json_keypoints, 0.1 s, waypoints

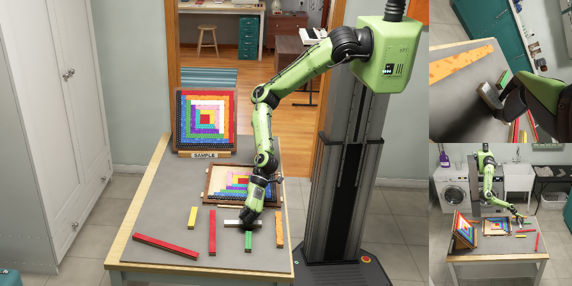R 336 -533 29, -4 -47 -88, 100 -6 -1, 9, tips 15 29 125, 15 63 126, 7 44 74, -10 40 66. Base. Camera 1455 -710 946, -88 6 -47, 6 100 0
{"arm": {"points": [340.6, -476.5, 134.8, 321.7, -532.5, 29.4, 350.6, -534.3, 29.1], "thumb": [15.0, 29.2, 124.6], "index": [15.1, 62.6, 126.1], "middle": [6.6, 43.8, 74.1], "ring": [-9.9, 40.2, 66.0]}, "base": [0.0, 0.0, 0.000]}

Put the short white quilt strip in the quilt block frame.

{"arm": {"points": [340.3, -476.1, 135.2, 326.2, -532.6, 29.9, 346.2, -533.9, 29.8], "thumb": [17.0, 47.3, 119.1], "index": [18.2, 45.2, 119.5], "middle": [6.6, 43.8, 71.5], "ring": [-9.9, 40.2, 63.5]}, "base": [0.1, 0.0, 0.000]}
